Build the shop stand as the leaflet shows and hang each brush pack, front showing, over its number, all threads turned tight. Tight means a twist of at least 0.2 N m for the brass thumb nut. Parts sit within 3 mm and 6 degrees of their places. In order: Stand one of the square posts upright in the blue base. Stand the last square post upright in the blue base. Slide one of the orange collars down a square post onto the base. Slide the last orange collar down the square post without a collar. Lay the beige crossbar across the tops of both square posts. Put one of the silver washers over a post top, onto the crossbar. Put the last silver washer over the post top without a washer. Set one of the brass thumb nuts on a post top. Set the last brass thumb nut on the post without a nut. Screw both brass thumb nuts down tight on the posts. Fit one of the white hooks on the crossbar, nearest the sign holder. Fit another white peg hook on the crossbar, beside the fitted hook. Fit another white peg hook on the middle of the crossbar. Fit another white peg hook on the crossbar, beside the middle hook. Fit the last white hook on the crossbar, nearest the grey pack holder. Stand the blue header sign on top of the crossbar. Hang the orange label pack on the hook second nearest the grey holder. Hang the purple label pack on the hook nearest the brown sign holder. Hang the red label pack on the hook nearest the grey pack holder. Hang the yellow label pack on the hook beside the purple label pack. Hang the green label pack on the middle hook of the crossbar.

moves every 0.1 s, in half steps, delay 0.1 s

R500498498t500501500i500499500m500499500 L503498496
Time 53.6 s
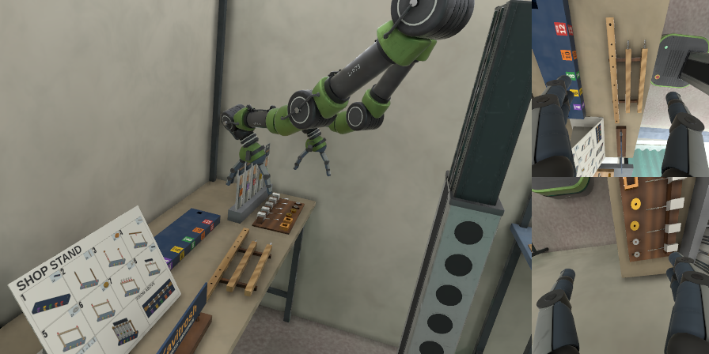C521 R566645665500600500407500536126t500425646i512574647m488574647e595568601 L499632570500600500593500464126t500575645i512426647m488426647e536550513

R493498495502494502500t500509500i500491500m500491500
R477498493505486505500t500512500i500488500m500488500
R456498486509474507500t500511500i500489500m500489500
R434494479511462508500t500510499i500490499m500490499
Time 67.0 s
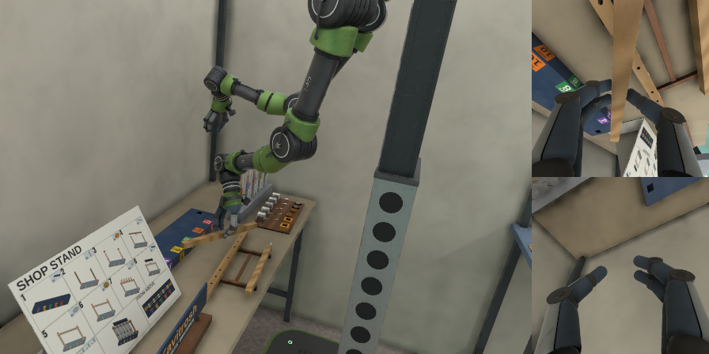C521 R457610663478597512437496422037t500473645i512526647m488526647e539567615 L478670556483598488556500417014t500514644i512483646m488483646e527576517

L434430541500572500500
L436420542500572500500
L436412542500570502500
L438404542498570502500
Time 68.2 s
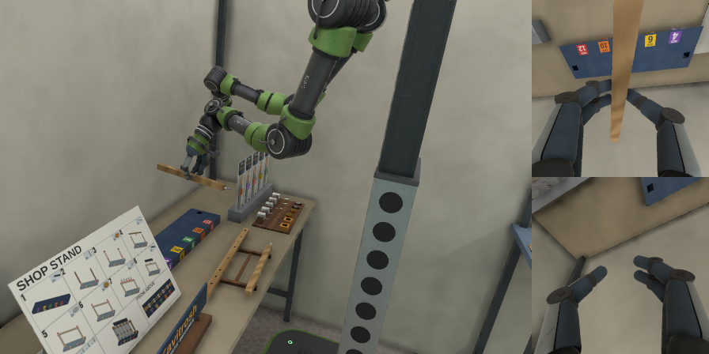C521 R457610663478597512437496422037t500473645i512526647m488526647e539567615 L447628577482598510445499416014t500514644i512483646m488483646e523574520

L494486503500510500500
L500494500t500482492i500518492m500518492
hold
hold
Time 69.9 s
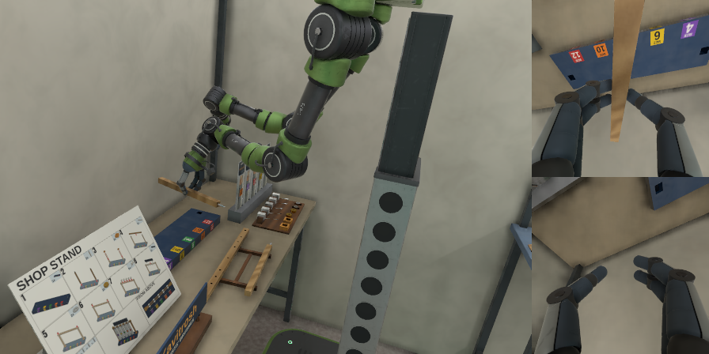C521 R457630663478597512437496422037t500473645i512526647m488526647e539585615 L446646578483598511440499420014t500515644i512484646m488483646e523591520

R500552498e496550501 L502550498e498552502
R502550498e496550501 L502550498e498552502
R502548498e498550502 L502550498e498552502
R502546498e498550502 L502546498e498552502
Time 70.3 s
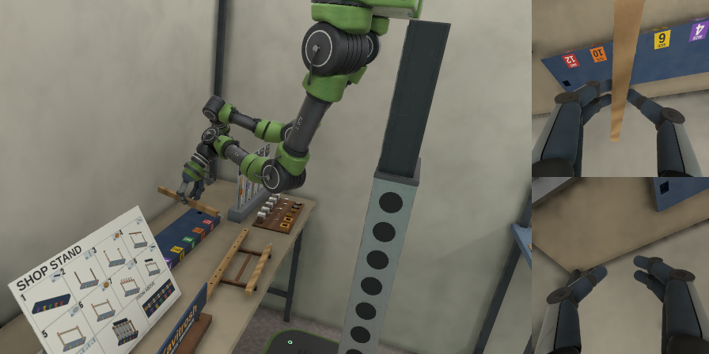C521 R457639663478597512437496422037t500473645i512526647m488526647e539593615 L446655578483598511440499420014t500515644i512484646m488483646e523600520

R502538498e496550501 L502538498e498552502
R502524498e496536501 L502524498e498538502
hold
hold
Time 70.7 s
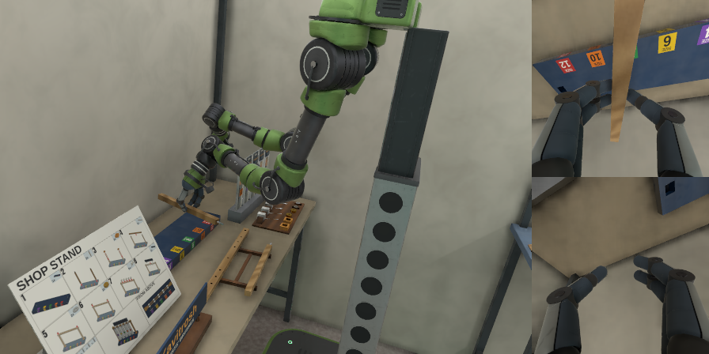C521 R457646663479597512437496422037t500473645i512526647m488526647e539602615 L446661578483598511440499420014t500515644i512484646m488483646e523609520

hold
hold
L493496489492506499500
L487492476484512498500
L477488461473518494500
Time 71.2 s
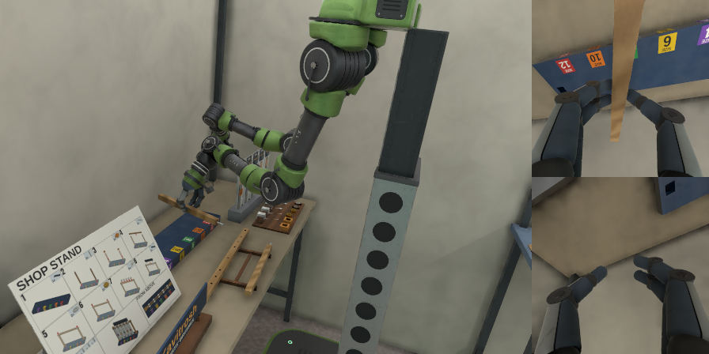C521 R457646663478597512437496422037t500473645i512526647m488526647e539603615 L446661577483598510439498421014t500515644i512484646m488483646e522610520

L471486450465524493500
L462482438457530490500
L457478429451534489500
L456478425447536489500
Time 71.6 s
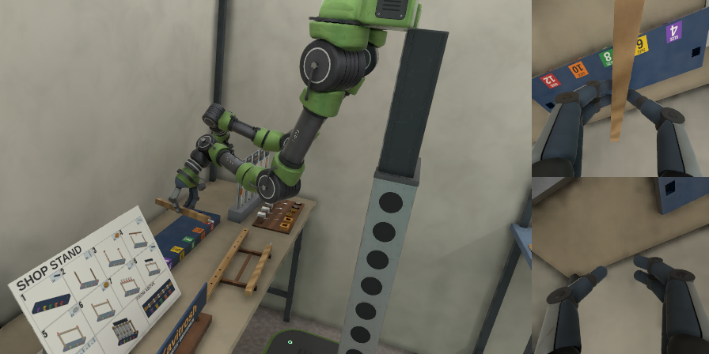C521 R457646663478597512437496422037t500473645i512526647m488526647e539603615 L441659570488599494429487431014t500515644i512484646m488484646e519608522

L456478425445538488500
L458478426445538486500
L458476424445536486500
L458476426445536486500
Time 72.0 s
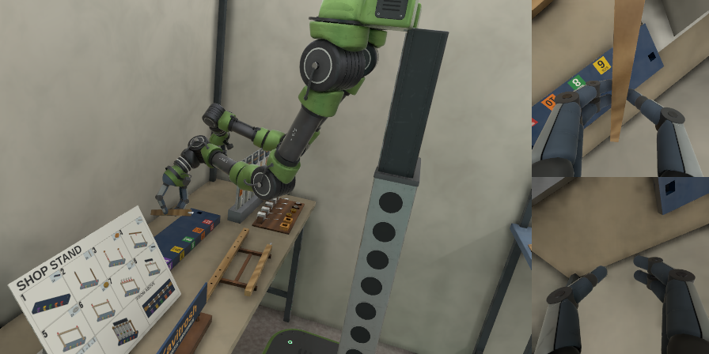C521 R457646663478597512437496422037t500473645i512526647m488526647e539603615 L433656556491593465415474454014t500515644i512484646m488484646e516607523

L460474428445536486500
L461474434443534486500
L464474439443534486500
L467476445443532486500
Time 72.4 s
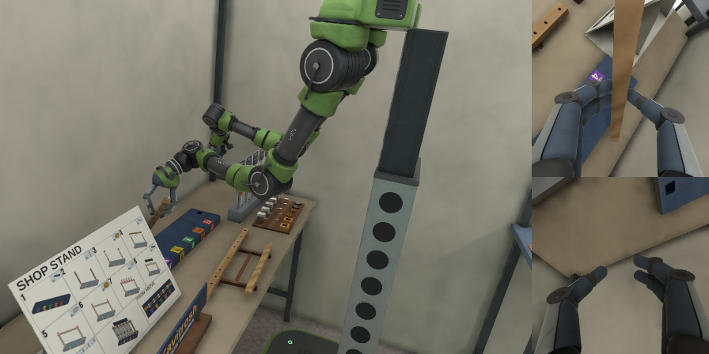C521 R457646663478597512437496422037t500473645i512526647m488526647e539603615 L426651543488578439406472483014t500515644i512484646m488484646e514607523

L472478452444532484500
L477480461442530484500
L481482465442528484500
L482484471444524484500
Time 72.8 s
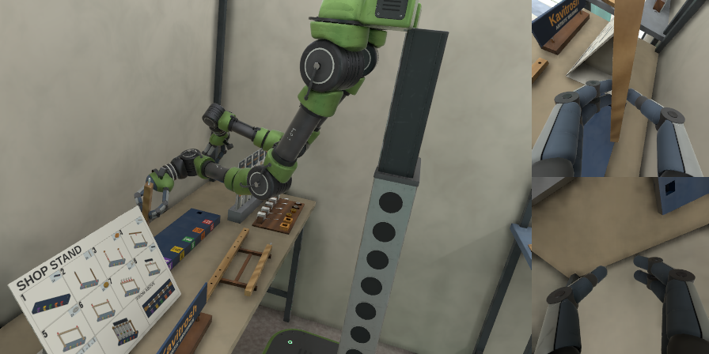C521 R457646663478597512437496422037t500473645i512526647m488526647e539603615 L420647534481555419402480509014t500515644i512484646m488484646e513607522

L485490474449522487500
L487498480457518488500
L492508483467516489500t500483493m500518492
L496522487479510493500
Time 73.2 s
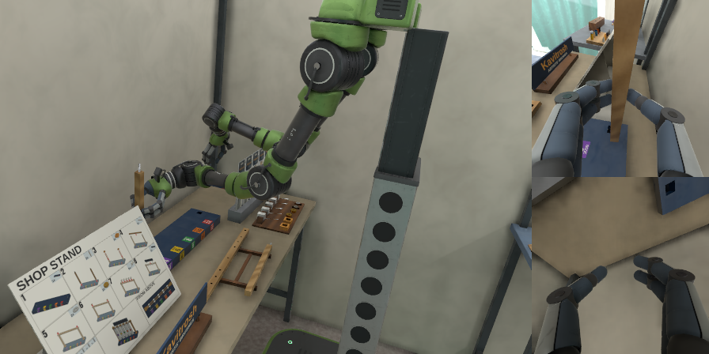C521 R457646663478597512437496422037t500473645i512526647m488526647e539603615 L417645530473530409404494527014t500515644i512484646m488484646e513607522

L499532492486506496500
L501526496
hold
hold
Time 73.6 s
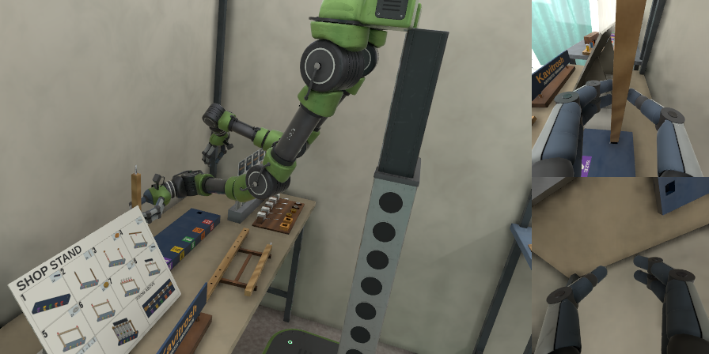C521 R457646663478597512437496422037t500473645i512526647m488526647e539603615 L416649528469521407405501532014t500515644i512484646m488484646e512606523

L502498498
hold
hold
L502504498
L502510498
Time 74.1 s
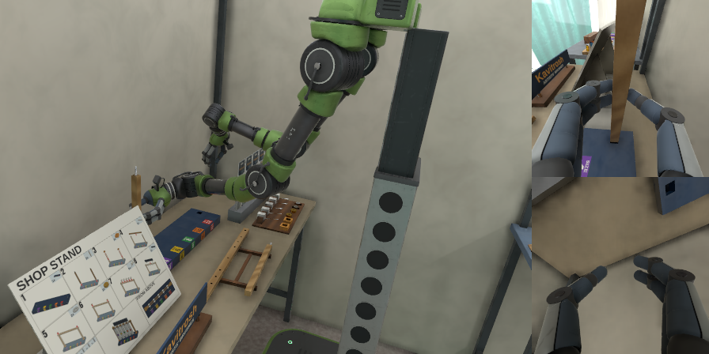C521 R457646663478597512437496422037t500473645i512526647m488526647e539603615 L416650528469521407405501532014t500515644i512484646m488484646e512606523

L502512498
L502510498
L502506498
L500506498
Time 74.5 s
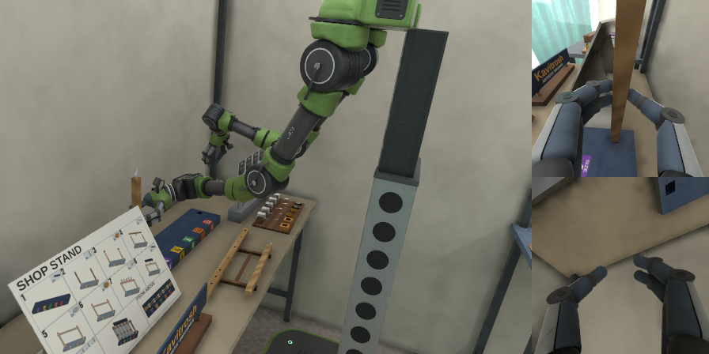C521 R457646663478597512437496422037t500473645i512526647m488526647e539603615 L416652528469521407405501532014t500515644i512484646m488484646e511606523

L500508498
L502512498
L502518498
L502524498
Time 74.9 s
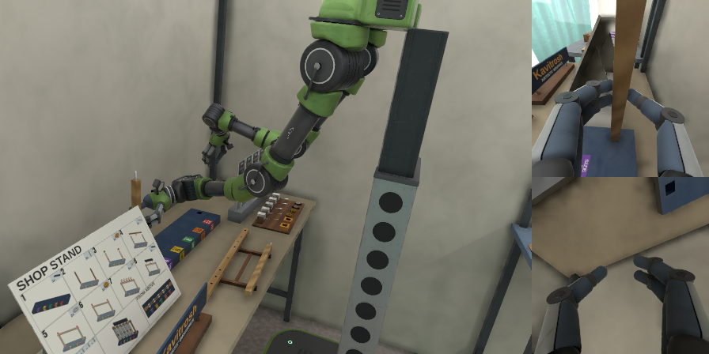C521 R457646663478597512437496422037t500473645i512526647m488526647e539603615 L416653528469521407405501532014t500515644i512484646m488484646e510605524

L502528498
L502528498
L502520500
hold
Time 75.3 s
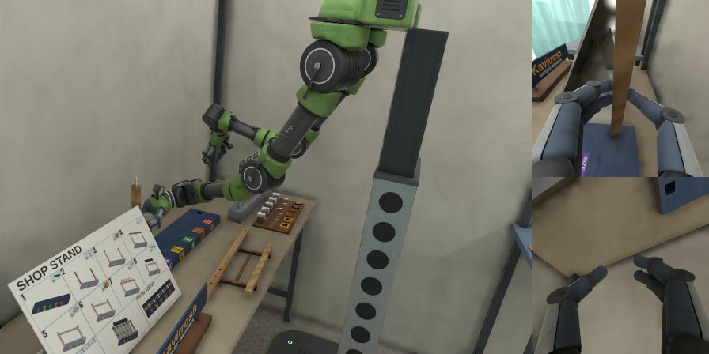C521 R457646663478597512437496422037t500473645i512526647m488526647e539603615 L416658528469521407405501532014t500515644i512484646m488484646e508604526

hold
hold
Lt500486495i500513495m500513495
Lt500495499i500505499m500505499
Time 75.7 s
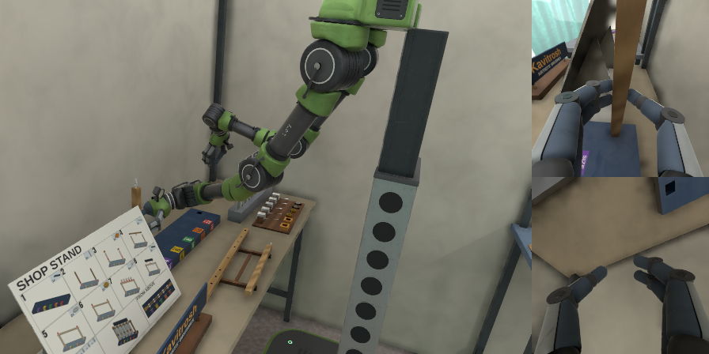C521 R457646663478597512437496422037t500473645i512526647m488526647e539603615 L416659528469521407405501532014t500515644i512484646m488484646e507603527

Lt500501500i500499500m500499500
L502498500t500502500i500498500m500498500
L506486513t500503500i500497500m500497500
L512472528t500499499i500501499m500501499
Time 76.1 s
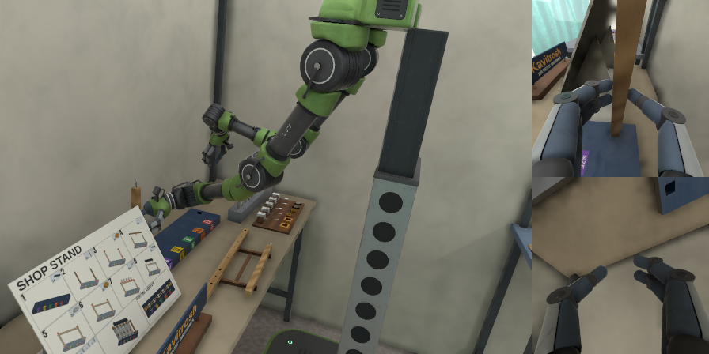C521 R457646663478597512437496422037t500473645i512526647m488526647e539603615 L416659528469521407405501532019t500518645i512482646m488482646e507603527

L514454542502500500500t500504500i500496500m500496500
L515440551506498503500t500513500i500487500m500487500
L510426562516496504500t500515501
L506416572525492508500m500490501
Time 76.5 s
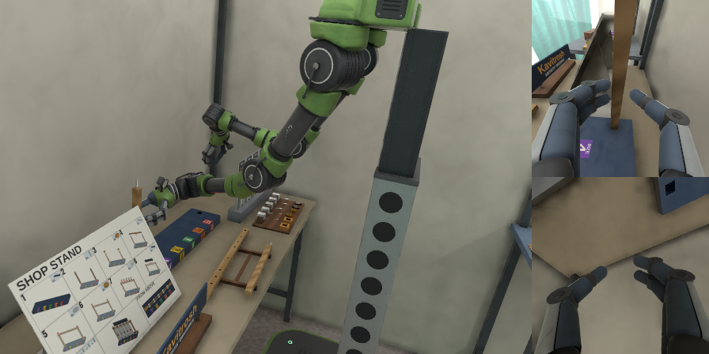C521 R457646663478597512437496422037t500473645i512526647m488526647e539603615 L418652535469523408405499531033t500525645i512475646m488475646e509604527

L503408581533492509500i500495500
L503404583537492509500
L503400581537492509500t500501500m500499500
L505400579539492509500
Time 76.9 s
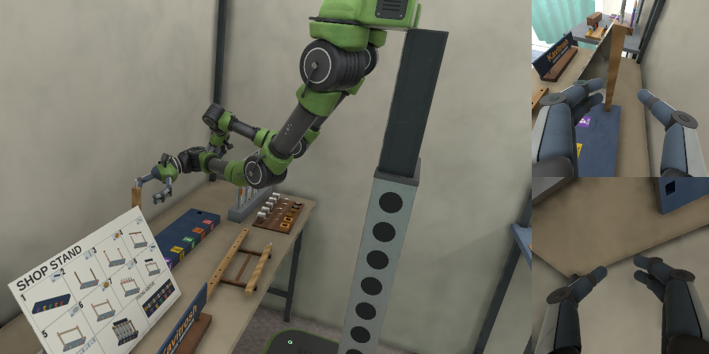C521 R457646663478597512437496422037t500473645i512526647m488526647e539603615 L418637549472539412404489526047t500533646i512468646m488468647e510602531

L506396575539492509500
L508396574539494507500
L510396574537494507500
L512398574537494507500
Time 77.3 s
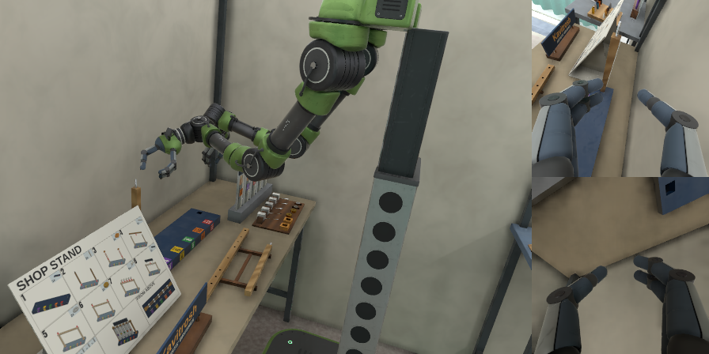C521 R457646663478597512437496422037t500473645i512526647m488526647e539603615 L419620563473557422404479518048t500533646i512468646m488468647e508599537

L511400578535492509500
R501498496 L511404580531490510500
R501500480500494498500 L512408586527486512500
R502504458501486494500 L514412591522482513500
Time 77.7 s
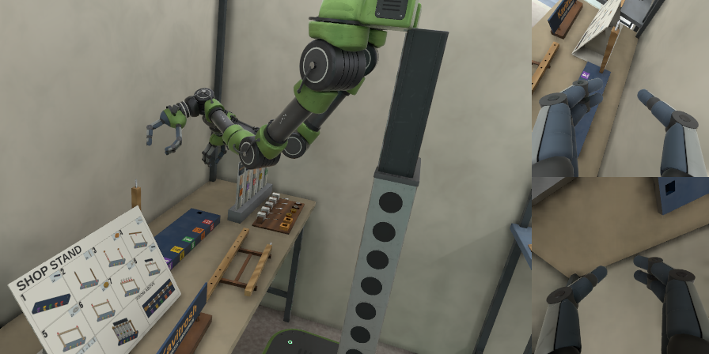C521 R457646663478597512437496422037t500473645i512526647m488526647e539603615 L420603577473570434405471509048t500533646i512468646m488468647e505593545

R504508428501476490500 L516414591520482519500
R507512404502470486500 L520414590519482523500
R512514385504462484500 L524412586520484527500
R518518371504456482500 L529410583522488529500
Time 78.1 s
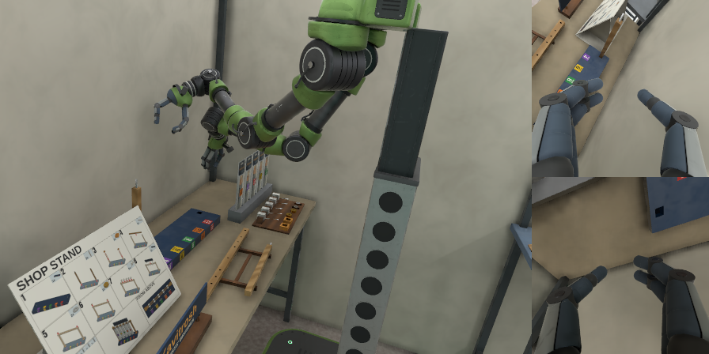C521 R457648651483598510448500414037t500473645i512526647m488526647e541604611 L423589593472574440408460495048t500533646i512468646m488468647e501581557

R523522364504450484500 L532412573524492532500
R531526363502448484500 L533416565524496532500
R541530364502446486500 L531428551522500527500
R548534369502444488500 L525442536517500521500
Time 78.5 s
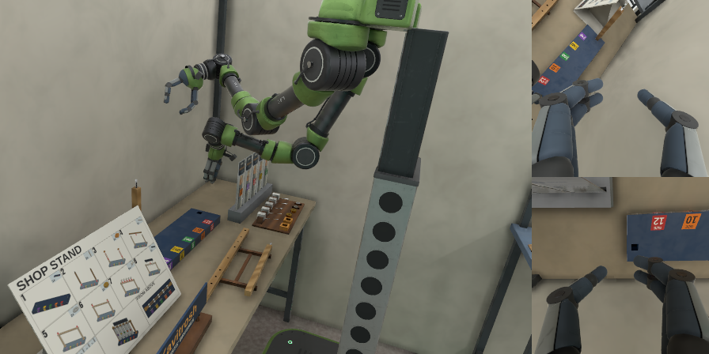C521 R462652628490599509475506403037t500473645i512526647m488526647e548608603 L428574607460576449417446484048t500533646i512468646m488468647e503572566

R556536372501444490500 L516464518511500512500
R561538377499442492500 L507482507505500505500
R567538378499442492500
R569538380499440494500
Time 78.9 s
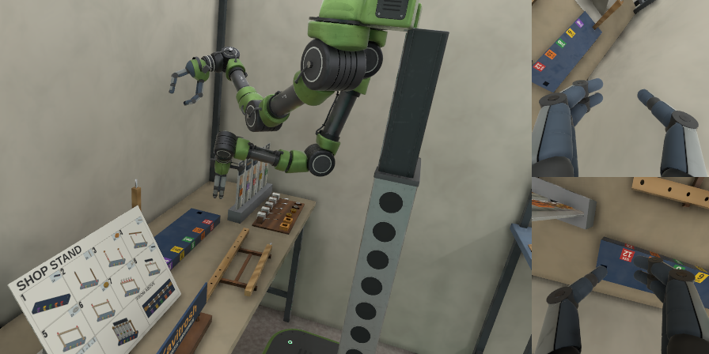C521 R471658607493600507509508401037t500473645i512526647m488526647e560612598 L430568611455576453421442480048t500533646i512468646m488468647e506570569

R571536381499440494500
R571534381499440494500 L503498496
R573532381499438494500
R573532381499438494500
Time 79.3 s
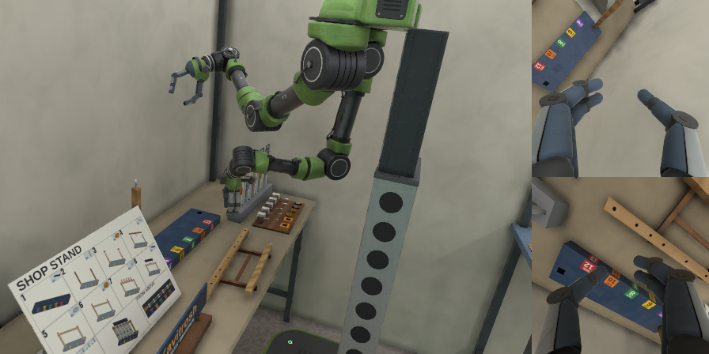C521 R483664586495600505544507410037t500473645i512526647m488526647e573614598 L430568611455576454421442480048t500533646i512468646m488468647e506570569

R575532383497438494500
R577532383497438494500
R579530384497438494500
R578530386497438494500
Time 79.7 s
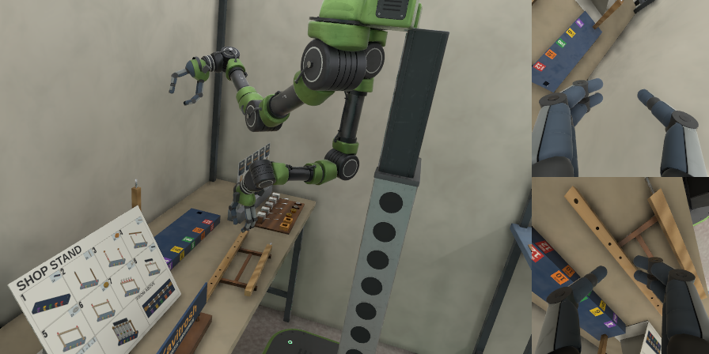C521 R496670567497600503574504433037t500473645i512526647m488526647e582614600 L430568611455576454421442480048t500533646i512468646m488468647e506570569

R576528389497440495500
R571526399497444495500
R562526414497454495500
R550528432496464497500
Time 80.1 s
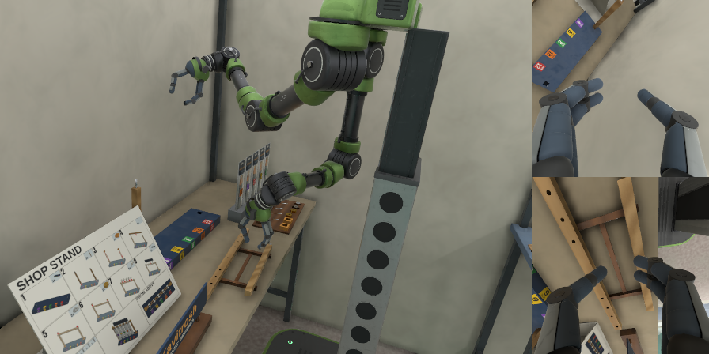C521 R509675548499600502592502462037t500473645i512526647m488526647e584614603 L430568611455576454421442480048t500533646i512468646m488468647e506570569

R530534456496476497500
R518536474
R508528487498494500500
hold
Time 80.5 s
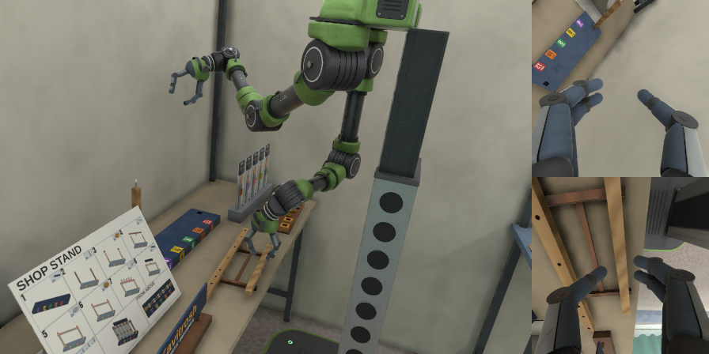C521 R514680541500600500597500475037t500473645i512526647m488526647e584614603 L430568611455576454421442480048t500533646i512468646m488468647e506570569

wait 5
R500500498
hold
hold
R500512500
